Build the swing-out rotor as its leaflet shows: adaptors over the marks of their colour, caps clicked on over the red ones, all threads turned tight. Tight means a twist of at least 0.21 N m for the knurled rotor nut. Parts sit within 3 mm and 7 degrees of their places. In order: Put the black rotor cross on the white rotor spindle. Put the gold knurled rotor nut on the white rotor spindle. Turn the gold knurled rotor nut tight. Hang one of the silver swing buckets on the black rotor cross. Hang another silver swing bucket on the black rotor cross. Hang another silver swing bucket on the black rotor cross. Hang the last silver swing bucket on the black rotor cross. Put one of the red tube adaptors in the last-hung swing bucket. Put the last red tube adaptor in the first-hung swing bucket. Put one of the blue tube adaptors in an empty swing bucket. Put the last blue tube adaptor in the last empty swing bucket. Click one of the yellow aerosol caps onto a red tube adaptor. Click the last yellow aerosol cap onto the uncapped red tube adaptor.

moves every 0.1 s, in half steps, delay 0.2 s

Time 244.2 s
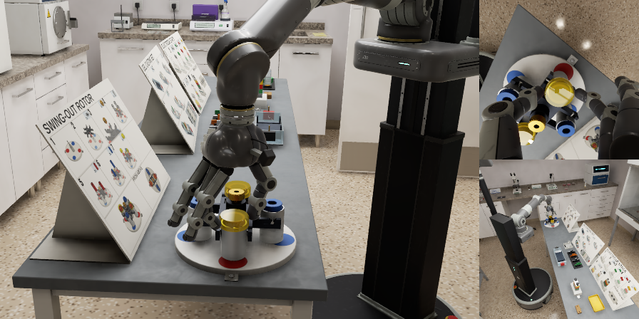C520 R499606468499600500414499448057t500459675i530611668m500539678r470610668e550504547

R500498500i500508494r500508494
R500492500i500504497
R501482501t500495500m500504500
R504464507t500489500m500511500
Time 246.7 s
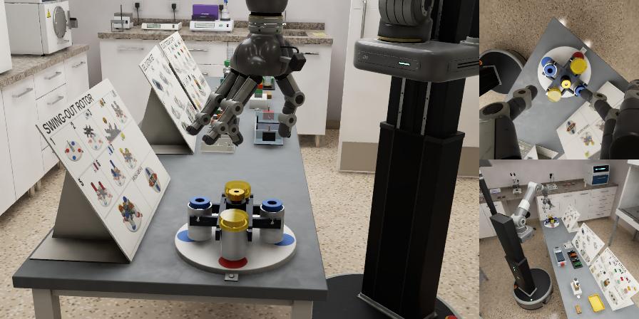C520 R510570482499600500414499448080t500448676i530622659m500550678r470623659e556464562

done
